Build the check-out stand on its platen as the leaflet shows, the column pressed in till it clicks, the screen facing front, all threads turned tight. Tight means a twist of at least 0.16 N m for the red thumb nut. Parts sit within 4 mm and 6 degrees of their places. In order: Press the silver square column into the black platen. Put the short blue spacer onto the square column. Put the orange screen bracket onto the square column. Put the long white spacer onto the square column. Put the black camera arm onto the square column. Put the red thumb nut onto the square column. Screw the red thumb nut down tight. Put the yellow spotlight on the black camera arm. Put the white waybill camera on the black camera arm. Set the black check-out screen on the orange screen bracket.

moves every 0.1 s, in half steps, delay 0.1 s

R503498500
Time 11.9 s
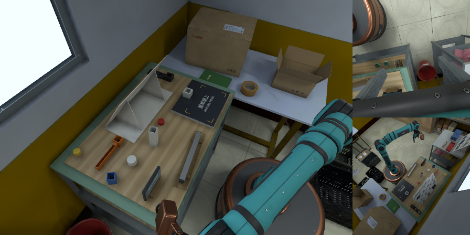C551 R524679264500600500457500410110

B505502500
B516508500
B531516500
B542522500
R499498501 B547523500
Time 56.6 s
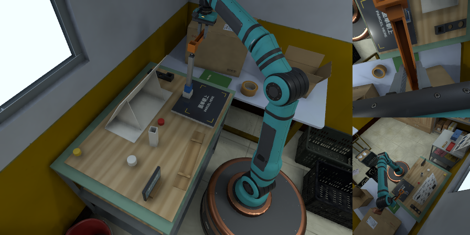C551 R537654508500600500410500544021

hold
hold
R501496496
R500496494
hold
R500496494
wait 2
R501512493
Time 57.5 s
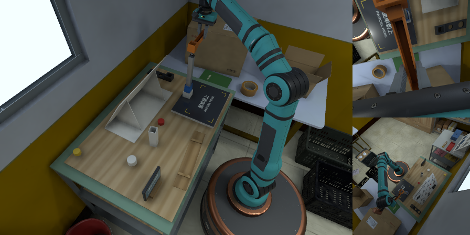C551 R537654507500600500410500544021

R501528490499500501500
R501540490
R501542493
R501542496
R501542496
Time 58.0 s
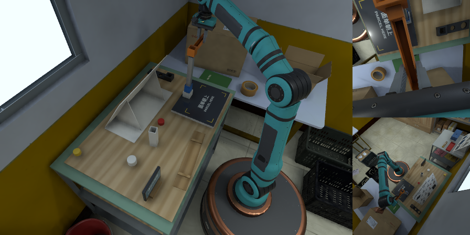C551 R537661506500600499410500544021

R500556497
R501574496
R500594497
R501608496
R500616497
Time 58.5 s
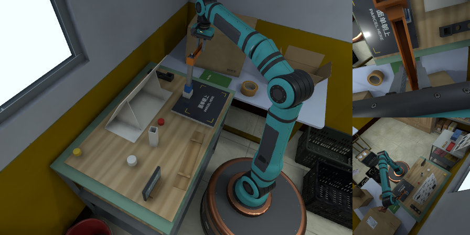C551 R537674507500600499410500544021

R500618497
R500620497
R501616496
R501602496
R501584496
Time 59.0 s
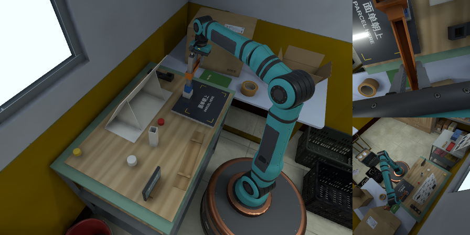C551 R537701507500600499410500544021

R500560497
R500540497
hold
hold
hold
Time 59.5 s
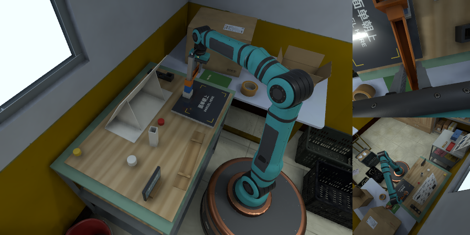C551 R537709507500600499410500544021

R501498496
hold
hold
R500498497503500500527
hold
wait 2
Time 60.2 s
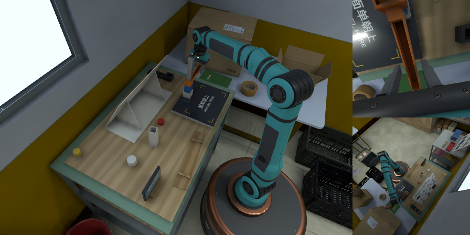C551 R537710506500600499410500545048

R501496499500500500500
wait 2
R501476499500500500522
R500452497500498500500
R500422497503496500500
R497402497504490498500
